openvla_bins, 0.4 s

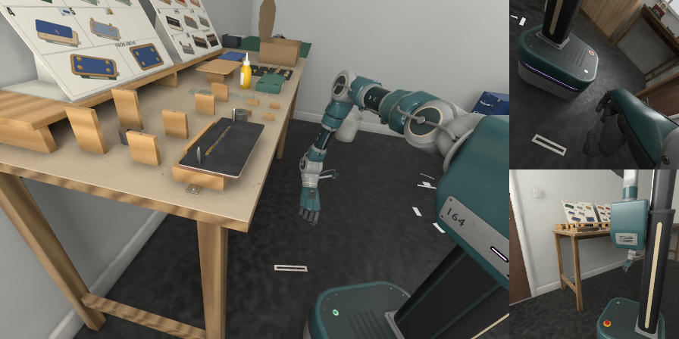R 224 204 970, -8 84 54, -1 54 -84, 23, tips 16 20 106, 16 73 108, 6 44 74, -10 40 66, -21 39 60. Base. Camera 1075, 8 -82 -57

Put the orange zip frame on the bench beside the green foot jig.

127 137 134 128 128 128 61 128 128 128 128 128 128 128 128 128 128 128 128 128 128 128 128 128 128
